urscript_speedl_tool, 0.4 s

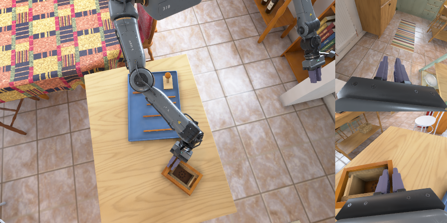R 17 960 22, -49 58 -65, -81 -3 59, 13. L 821 924 479, 34 53 -78, -91 0 -41, 20. Base. Camera 1079, 0 95 30, 100 0 0

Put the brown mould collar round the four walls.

speedl(in_tool([-0.019, -0.001, 0.015, 0.04, 0.00, 0.06]), a=5) # right
rq_move(254) # right
speedl(in_tool([0.000, 0.000, 0.000, 0.00, 0.00, 0.00]), a=5) # left
rq_move(200) # left
set_base([0.000, 0.000, 0.000])
